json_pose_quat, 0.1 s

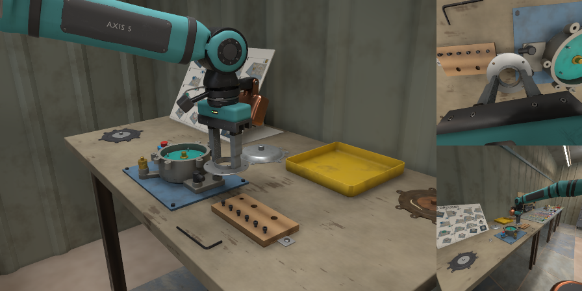R 695 -248 88, 0 0 -100, -2 100 0, 48. Base. Camera 194 -791 383, 62 70 -34, 74 -68 -5
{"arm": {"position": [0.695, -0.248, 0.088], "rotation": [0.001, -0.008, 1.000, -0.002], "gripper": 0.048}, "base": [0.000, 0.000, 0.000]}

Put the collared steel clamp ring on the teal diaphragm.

{"arm": {"position": [0.697, -0.162, 0.093], "rotation": [0.001, -0.015, 1.000, 0.002], "gripper": 0.043}}
